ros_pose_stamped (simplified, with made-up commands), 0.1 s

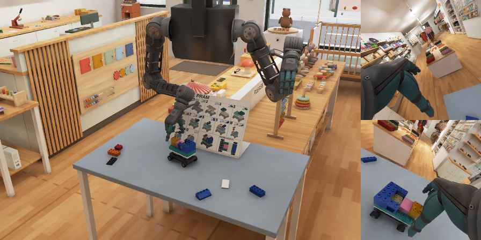R 317 -70 132, 1 3 -100, 90 -44 0, 71, tips 15 -12 123, 15 105 124, 6 43 79, -10 40 66. L 449 437 466, 34 -1 -94, -94 0 -34, 96, tips 15 12 123, 21 -106 124, 4 -106 125, -13 -107 122. Base. Camera 1817 449 959, -86 -28 -42, -30 95 -2
right_pose: {position: {x: 0.3165, y: -0.0703, z: 0.1317}, orientation: {x: -0.849, y: -0.528, z: -0.013, w: 0.007}}
right_gripper: {position: 0.0707}
right_thumb: {thumb_x: 0.0149, thumb_y: -0.0115, thumb_z: 0.1232}
right_index: {index_x: 0.0153, index_y: 0.1055, index_z: 0.1238}
right_middle: {middle_x: 0.0060, middle_y: 0.0429, middle_z: 0.0790}
right_ring: {ring_x: -0.0100, ring_y: 0.0400, ring_z: 0.0659}
left_pose: {position: {x: 0.4488, y: 0.4369, z: 0.4660}, orientation: {x: -0.696, y: 0.697, z: -0.126, w: 0.120}}
left_gripper: {position: 0.0960}
left_thumb: {thumb_x: 0.0151, thumb_y: 0.0120, thumb_z: 0.1231}
left_index: {index_x: 0.0211, index_y: -0.1057, index_z: 0.1242}
left_middle: {middle_x: 0.0040, middle_y: -0.1062, middle_z: 0.1253}
left_ring: {ring_x: -0.0126, ring_y: -0.1069, ring_z: 0.1215}
base: {forward: 0.0000, left: 0.0000, turn_left: 0.000}

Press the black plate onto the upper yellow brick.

right_gripper: {position: 0.0716}
right_thumb: {thumb_x: 0.0150, thumb_y: -0.0126, thumb_z: 0.1230}
right_index: {index_x: 0.0148, index_y: 0.1054, index_z: 0.1239}
right_middle: {middle_x: 0.0060, middle_y: 0.0439, middle_z: 0.0740}
right_ring: {ring_x: -0.0100, ring_y: 0.0401, ring_z: 0.0656}
